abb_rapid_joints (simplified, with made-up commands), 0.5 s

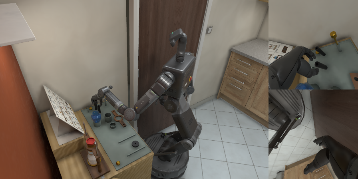R joints -15 8 -30 100 -16 -115 21, 92 -196 717, -81 -41 -42, 54 -26 -80, 96, tips 15 -12 123, 21 106 124, 4 106 125, -13 107 122, -28 104 102. L joints 28 38 -17 87 37 -69 9, 547 349 912, 0 0 -100, -100 6 0, 36, tips 15 -21 125, 24 -72 125, 6 -72 126, -10 -40 66, -22 -39 59. Torso joints 383. Base. Camera -422 1314 2055, 42 -68 -59, -85 -53 0
T_ROB_R: MoveAbsJ [-14.9,8.2,-30.4,100.0,-16.1,-115.1,20.9], v10, fine, tool0;
T_ROB_R: g_MoveTo 96.0;
T_ROB_R: Set_thumb [14.9,-12.0,123.1];
T_ROB_R: Set_index [21.1,105.7,124.2];
T_ROB_R: Set_middle [3.9,106.4,125.3];
T_ROB_R: Set_ring [-12.6,106.7,121.6];
T_ROB_R: Set_little [-28.2,104.4,102.2];
T_ROB_L: MoveAbsJ [28.5,37.7,-17.3,87.4,37.0,-68.6,9.0], v10, fine, tool0;
T_ROB_L: g_MoveTo 35.6;
T_ROB_L: Set_thumb [15.4,-21.1,124.8];
T_ROB_L: Set_index [23.8,-71.8,125.4];
T_ROB_L: Set_middle [6.4,-71.6,125.6];
T_ROB_L: Set_ring [-9.7,-40.4,65.8];
T_ROB_L: Set_little [-21.6,-39.2,59.4];
Set_torso [382.9];
Set_base [0.0,0.0,0.0];

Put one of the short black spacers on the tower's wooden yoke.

T_ROB_L: MoveAbsJ [26.7,36.5,-17.9,83.9,36.4,-63.9,7.2], v80, fine, tool0;
T_ROB_L: g_MoveTo 23.0;
T_ROB_L: Set_thumb [14.9,-27.9,124.3];
T_ROB_L: Set_index [23.7,-65.4,125.4];
T_ROB_L: Set_middle [6.4,-64.9,125.3];
T_ROB_L: Set_ring [-9.7,-40.2,65.0];
T_ROB_L: Set_little [-21.4,-39.3,59.5];
